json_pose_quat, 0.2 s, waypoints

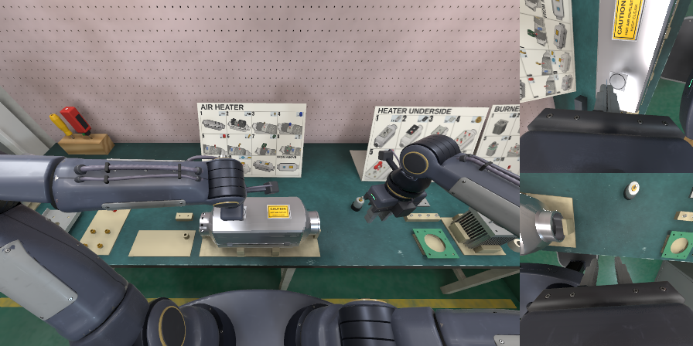R 320 -310 192, 0 0 -100, 17 -99 0, 30. L 361 62 203, 42 1 -91, -91 -1 -42, 0. Base. Head 0 49. Camera 50 -1 678, 66 0 -75, 0 -100 0
{"right": {"position": [0.320, -0.310, 0.192], "rotation": [0.000, -0.996, -0.086, 0.001], "gripper": 0.030}, "left": {"position": [0.361, 0.062, 0.203], "rotation": [0.155, -0.696, 0.685, -0.149], "gripper": 0.000}, "base": [0.000, 0.000, 0.000], "head": [0.001, 0.851]}

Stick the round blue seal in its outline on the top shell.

{"left": {"position": [0.359, 0.059, 0.202], "rotation": [0.154, -0.696, 0.685, -0.151]}, "head": [0.000, 0.851]}
